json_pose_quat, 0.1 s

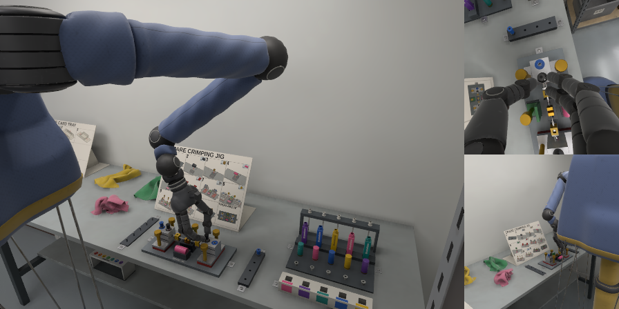R 452 -315 901, 2 -41 -91, -95 26 -14, 16, tips 0 -20 177, 15 19 178, -15 18 178. Base. Camera -276 -783 1543, 83 40 -38, 42 -91 -3
{"arm": {"position": [0.452, -0.315, 0.901], "rotation": [0.116, 0.582, -0.785, 0.177], "gripper": 0.016, "thumb": [0.000, -0.020, 0.177], "index": [0.015, 0.019, 0.178], "middle": [-0.015, 0.018, 0.178]}, "base": [0.000, 0.000, 0.000]}

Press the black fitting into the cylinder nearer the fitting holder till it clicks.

{"arm": {"position": [0.451, -0.315, 0.902], "thumb": [0.000, -0.020, 0.176], "middle": [-0.015, 0.019, 0.178]}}
